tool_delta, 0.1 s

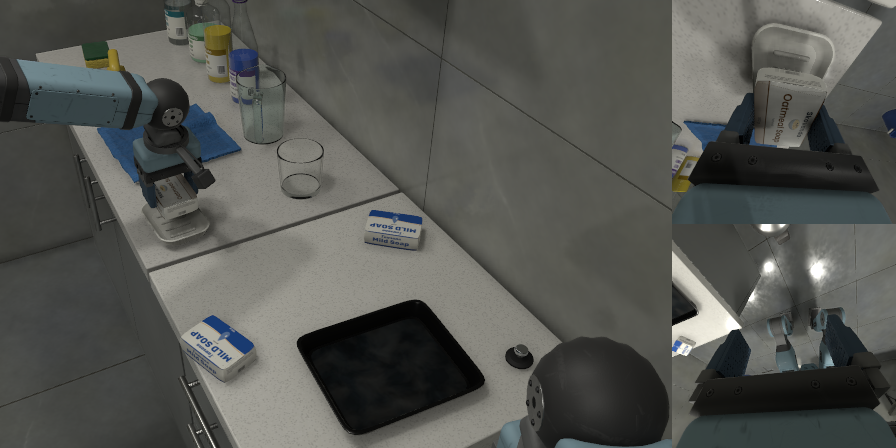R 158 509 266, 0 100 0, 25 0 -97, 94. L -264 697 983, -8 99 12, -84 0 -54, 63. Camera 770, 1 61 79, 100 -2 0

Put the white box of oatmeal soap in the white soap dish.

R500500500 L501500503500500500498
